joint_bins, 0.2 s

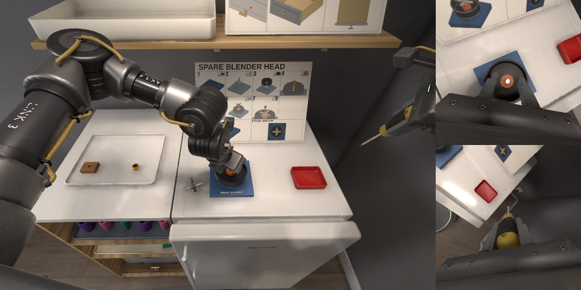R joints 142 38 -124 121 -66 9 -83, 526 -285 311, 42 -3 -91, 86 -31 41, 33. L joints 97 16 -107 117 -65 -29 -16, 523 57 88, 45 -20 -87, -41 -91 0, 44. Torso joints 741. Base. Head 12 46. Camera 129 16 587, 67 14 -73, 21 -98 0

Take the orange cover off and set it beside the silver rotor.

128 128 128 128 128 128 128 0 127 128 127 127 129 127 127 102 128 128 128 128 128 128
